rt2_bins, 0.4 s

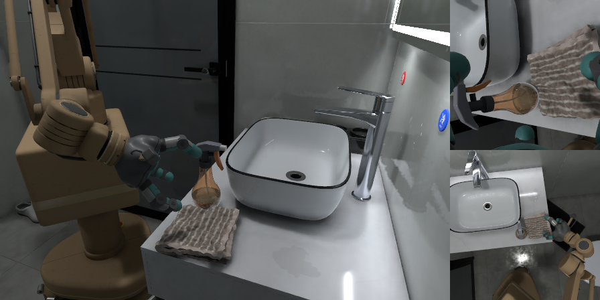R 209 -620 188, 81 -9 -58, -57 7 -82, 104, tips 0 -62 119, 54 31 120, -54 31 120. Camera 96 -1112 480, 37 83 -43, 91 -41 0

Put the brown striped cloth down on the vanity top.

1 128 128 128 128 128 128 56 128 128 128 128 128 128 128 128 128
